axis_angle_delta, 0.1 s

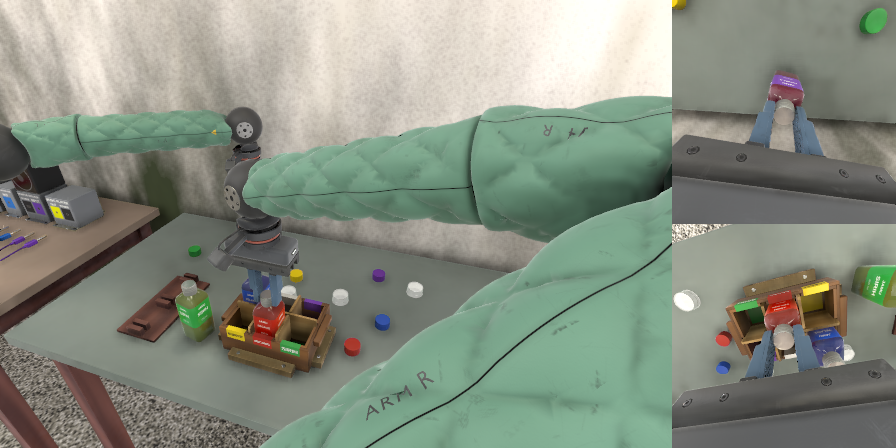R 553 -204 131, 0 -1 -100, 1 100 -1, 24. L 881 4 125, 0 0 -100, 16 99 0, 24. Camera 135 -451 556, 83 24 -50, 29 -96 2

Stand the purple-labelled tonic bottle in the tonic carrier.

right position: 0.0 0.0 0.0; rotation: 0.37 0.43 -0.83 0.1; gripper: 3.4
left position: 0.0 0.0 0.0; rotation: 0.57 -0.79 -0.22 0.2; gripper: 1.5
